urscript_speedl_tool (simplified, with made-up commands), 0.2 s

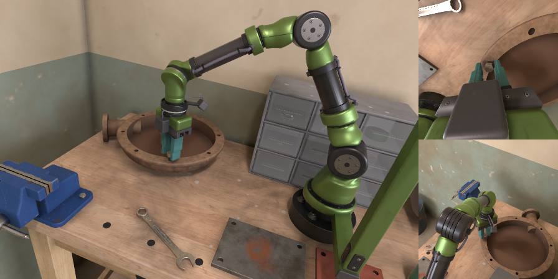R -52 426 651, 0 100 0, -71 0 71, 29. Camera 542, 7 50 87, 99 -13 0

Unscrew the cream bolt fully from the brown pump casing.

speedl(in_tool([-0.002, 0.002, 0.000, 0.00, 0.00, 2.24]), a=5)
rq_move(177)
